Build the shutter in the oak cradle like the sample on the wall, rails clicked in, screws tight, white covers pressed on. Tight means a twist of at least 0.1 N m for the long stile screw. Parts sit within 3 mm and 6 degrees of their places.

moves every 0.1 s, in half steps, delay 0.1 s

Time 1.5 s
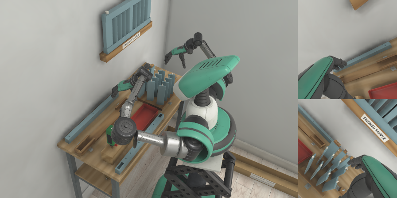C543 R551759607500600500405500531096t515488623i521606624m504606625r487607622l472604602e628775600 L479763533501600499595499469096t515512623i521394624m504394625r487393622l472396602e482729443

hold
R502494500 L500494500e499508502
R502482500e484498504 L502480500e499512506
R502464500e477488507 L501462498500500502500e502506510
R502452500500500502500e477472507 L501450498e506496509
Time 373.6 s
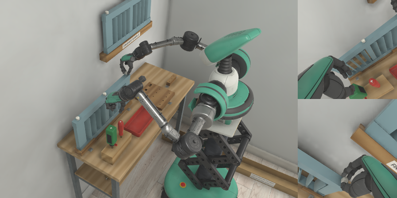C543 R477759582496600500413497549010t515532625i524557626m506559625r490542560l479541554e568725622 L471747493502600500586498450024t516473624i524434626m507434625r490460566l478461560e549740437

R502508500
R500508500
R500506500
R500504500
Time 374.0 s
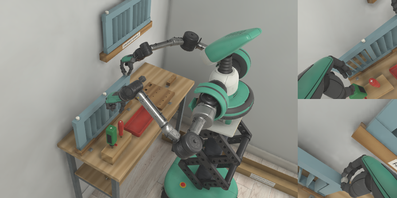C543 R477760582496600499413497549010t515532625i524557626m506559625r490542560l479541554e569726623 L471748493502600500586498450024t516473624i524434626m507434625r490460566l478461560e550740437

R502504501500500502500
hold
hold
Ri498495498
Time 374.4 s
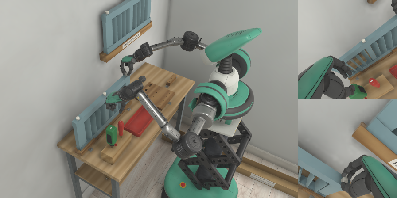C543 R478761582495600499413496549010t515532625i524557626m506559625r490542560l479541554e569726624 L471748493502600500586498450024t516473624i524434626m507434625r490460566l478461560e550740437

Rt500507498r500500499
Rt500506499
R500500500t500502500i500498500m500499500
Rt500499500i501500500m500501500r500500501
Ri501501500m500502500
Rt500498500i500502500m500502500
Rt500498500i500503500m500503500
R500498500t500495500i499507500m500506500r500500501l500500501
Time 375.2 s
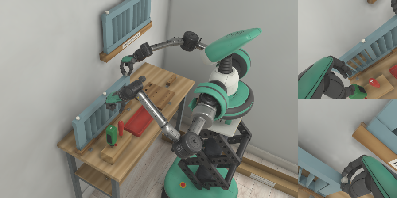C543 R478761582495600499413496549014t515530625i525559626m506560625r490542560l479541554e569726624 L471748493502600500586498450024t516473624i524434626m507434625r490460566l478461560e550740437

Ri499508499r500499503l500499502
R500496500t500499499i499505499r500498503l500499504
R502488500r500498503l501498503
R500480500r500500502l501499503
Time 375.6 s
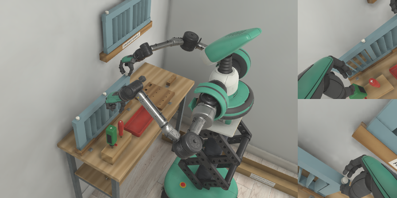C543 R478761582495600499413496549025t515526625i524566625m506566625r490541563l478540556e569726624 L471748493502600500586498450024t516473624i524434626m507434625r490460566l478461560e550740437

R497478503500500498500r500500502l500500502
R491484506501500496500
R482490510501500496500
R478496511503500495500
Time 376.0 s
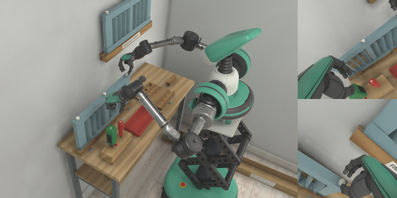C543 R477757583496600499413497549024t515527624i523567625m506566625r491540565l479539559e568725622 L471747493502600500586498450024t516473624i524434626m507434625r490460566l478461560e550740437

R482502510503500495500
R489508507
R495512503
R499516502
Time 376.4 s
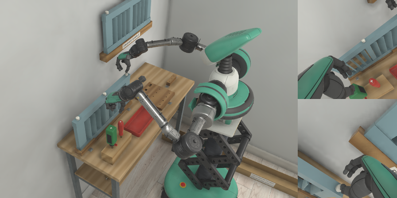C543 R473757585500600501413499549024t515527624i523567625m506566625r491540565l479539560e567725617 L471748493502600500586498450024t516473624i524434626m507434625r490460566l478461560e550740437

R500522502
R500530502t500499501
R498538500
R497542503
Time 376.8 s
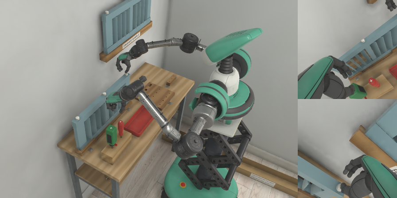C543 R473758584499600500413499549021t516530623i523567625m506566625r491540565l479539560e567726618 L471747492502600500587498450024t516473624i524434626m507434625r490460566l478461560e550740437

R495542503t499494502
R493540504t499492503
R493528504t499490503
R493516504t499489504
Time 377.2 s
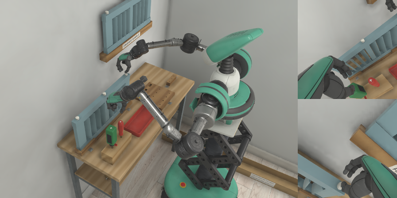C543 R474759584499600500413499549018t516533622i523567625m506566625r491540565l479539560e567726618 L472747492501600500586499450024t516473624i524434626m507434625r490460566l478461560e550740437

R493504504t499489503
R496492501t499491502
R500490500t499493501
R502488500t499498500
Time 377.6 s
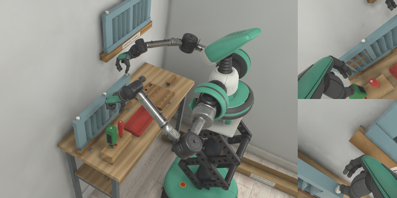C543 R473758585500600500413500549027t515524625i523567625m506566625r491540565l479539560e567726617 L471748493502600500586498450024t516473624i524434626m507434625r490460566l478461560e550740437

Rt500504499
Rt500506499
hold
hold
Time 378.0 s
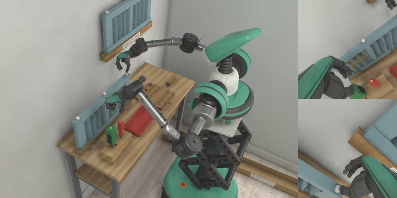C543 R473756585499600501413499549026t515525625i523567625m506566625r491540565l479539560e567725617 L471747493502600500586498450024t516473624i524434626m507434625r490460566l478461560e550740437

hold
hold
hold
R509486496t500497499i500503500m500504500e505482503
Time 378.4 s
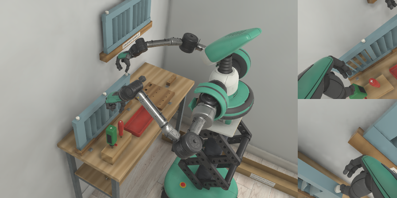C543 R473756585499600501413499549024t515527625i523567625m506566625r491540565l479539560e567725617 L471747493502600500586498450024t516473624i524434626m507434625r490460566l478461560e550740437

R522470489t500491499i500509500m500509500e508470508
R547458474t500486500i500514500m500514500e516458517
R569452463t500488500m500511500e524452525
R584450456i500506500e530444524
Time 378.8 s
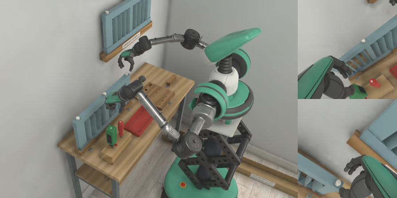C543 R479750581499600501413499549047t515516624i523578625m506578625r491540565l479539560e569720619 L470747493502600500586498450024t516473624i524434626m507434625r490460566l478461560e550740437

R588452453e531446517
R585446451e534438506
R581448452e531446499
R565454460498500499500e524460496
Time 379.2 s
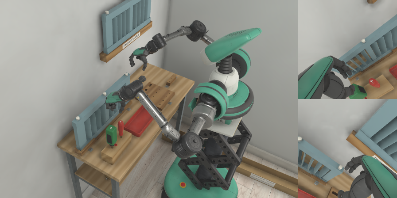C543 R497740572499600502413498550054t515512624i524581625m506582625r491540565l479539560e575708623 L471748493502600500586498450024t516473624i524434626m507434625r490460566l478461560e550740437

R546464469
R525480484
hold
hold
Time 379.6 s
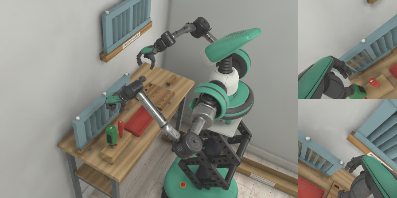C543 R506734567499600501413499550055t515512624i524581625m506582625r491540565l479539560e579702622 L471747493502600500586498450024t516473624i524434626m507434625r490460566l478461560e550740437

hold
hold
hold
hold
